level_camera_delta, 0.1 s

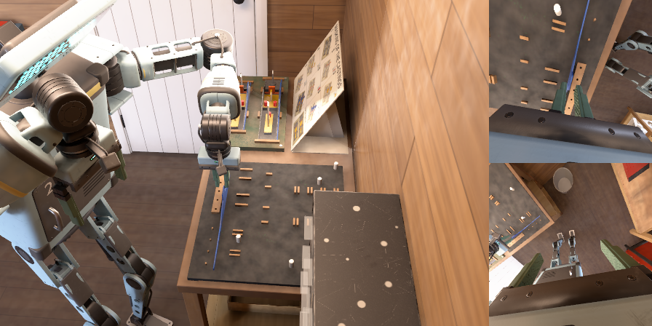R -290 634 571, 0 100 0, -47 0 -88, 110. L -110 1009 944, 0 100 0, -100 0 10, 16. Base. Camera 1124, -3 70 71, 100 5 0

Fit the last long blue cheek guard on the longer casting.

R500500500 L500503500 B500500500
